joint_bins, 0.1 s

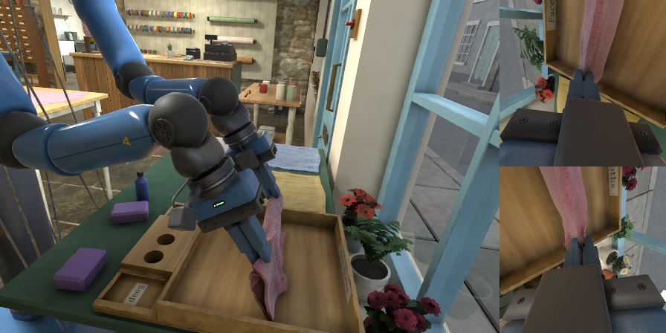R joints 10 24 87 5 -79 -99, 682 -304 896, 53 -1 -85, 85 -2 53, 8. L joints -34 40 59 -18 -72 -56, 683 -108 896, 53 -1 -84, -84 2 -53, 4. Torso joints 663. Base. Camera 705 -648 1189, -12 91 -40, 99 16 6

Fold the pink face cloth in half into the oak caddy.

128 124 131 128 127 128 21 127 124 132 129 126 129 0 128 128 128 128
